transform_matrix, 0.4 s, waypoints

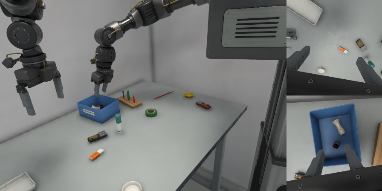R 656 -151 143, 34 -6 -94, -17 -99 0, 47. L 606 210 264, 0 0 -100, 0 -100 0, 110. Base. Camera 106 615 515, 35 -84 -41, -93 -35 -7
right matrix: 0.925 -0.172 0.339 0.656 -0.162 -0.985 -0.057 -0.151 0.344 -0.003 -0.939 0.143; gripper: 0.047
left matrix: 1.000 0.000 -0.001 0.606 0.000 -1.000 -0.001 0.210 -0.001 0.001 -1.000 0.264; gripper: 0.110
base: 0.000 0.000 0.000

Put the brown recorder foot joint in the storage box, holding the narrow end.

right matrix: 0.926 -0.173 0.336 0.632 -0.163 -0.985 -0.060 -0.145 0.341 0.001 -0.940 0.166
left matrix: 1.000 0.000 -0.001 0.606 0.000 -1.000 0.000 0.210 -0.001 0.000 -1.000 0.264
base: 0.000 0.000 -0.001
